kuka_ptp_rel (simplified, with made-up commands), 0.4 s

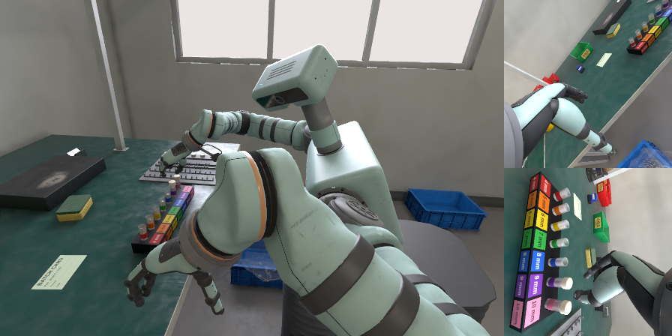R joints 107 48 -57 114 85 -110 66, 605 -32 112, 38 -32 -87, 71 70 5, 15, tips 13 20 104, 13 59 105, 5 36 62. L joints -44 74 108 128 139 -103 53, 355 434 194, 0 0 -100, -100 0 0, 81, tips 13 10 103, 18 -89 104, 3 -90 105. Torso joints 48. Base. Camera 224 648 494, 17 -88 -44, -98 -19 1

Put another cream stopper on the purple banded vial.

R: PTP_REL {A1 -0.93, A2 2.08, A3 4.56, A4 -6.68, A5 10.75, A6 4.83, A7 10.19}
R: GRIP(15.4)
